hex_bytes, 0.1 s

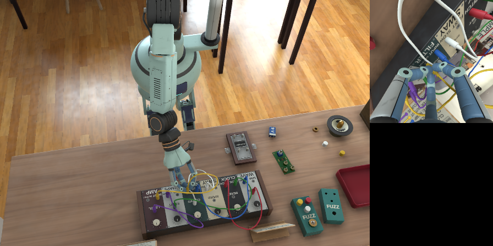R 15 1108 542, 31 72 -62, 33 -69 -64, 3, tips 0 -5 143, 11 4 146, -11 5 145. Base. Camera 1199, 1 80 60, 100 -1 0

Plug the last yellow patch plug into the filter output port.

8057E2820800800800FFF800800800800800800800800800800800800
